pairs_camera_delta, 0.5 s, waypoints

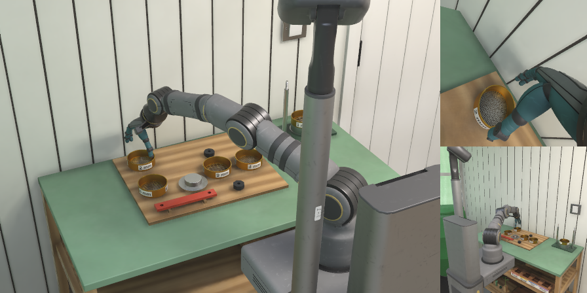R -230 2 1936, 1 85 53, -66 -39 64, 81, tips 13 -15 101, 18 94 102, 3 95 103. Base. Camera 1096, -1 -85 -53

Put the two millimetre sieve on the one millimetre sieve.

position x=+1 y=+28 z=+18 rotation rx=-0.1 ry=-0.4 rz=+0.3 thumb thumb_x=+0 thumb_y=+0 thumb_z=+0 index index_x=+0 index_y=+0 index_z=+0 middle middle_x=+0 middle_y=+0 middle_z=+0 | base forward=+0 left=+0 turn_left=+0.0
